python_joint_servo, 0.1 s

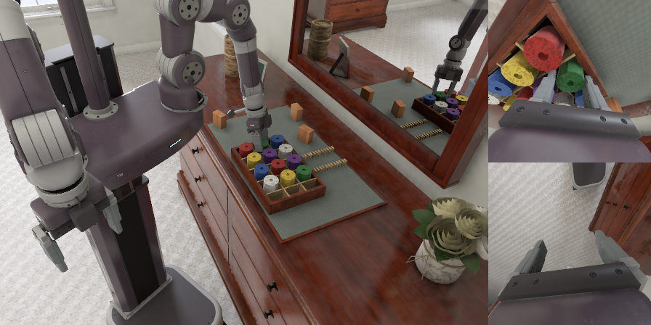R joints 16 -3 12 126 0 45 -16, 318 -262 361, 0 0 -100, 0 100 0, 94. L joints 80 3 92 73 64 12 -123, 147 452 74, 20 7 -98, -34 94 0, 52. Torso joints 949. Base. Camera 761 -384 877, -48 58 -65, 76 65 2
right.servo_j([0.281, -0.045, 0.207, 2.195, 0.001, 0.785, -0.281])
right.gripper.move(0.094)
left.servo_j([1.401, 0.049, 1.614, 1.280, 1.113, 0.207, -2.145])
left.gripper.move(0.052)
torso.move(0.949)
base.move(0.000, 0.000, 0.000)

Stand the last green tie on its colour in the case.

right.servo_j([0.279, -0.045, 0.207, 2.194, 0.000, 0.786, -0.279])
left.servo_j([1.403, 0.055, 1.619, 1.270, 1.113, 0.208, -2.146])
left.gripper.move(0.062)
